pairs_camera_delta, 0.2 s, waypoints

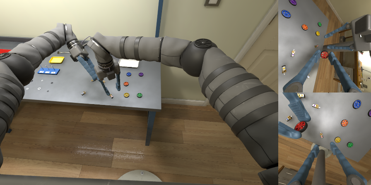R -135 -15 680, 1 62 79, 86 -41 31, 42. L -221 -85 685, 55 82 18, 0 21 -98, 30. Camera 619, 0 -61 -79

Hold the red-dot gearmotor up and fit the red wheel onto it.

R: position x=-16 y=+11 z=+28 rotation rx=+0.5 ry=-2.2 rz=-2.1 | L: position x=-37 y=-3 z=-7 rotation rx=-5.0 ry=-2.9 rz=-5.4 grip=-30
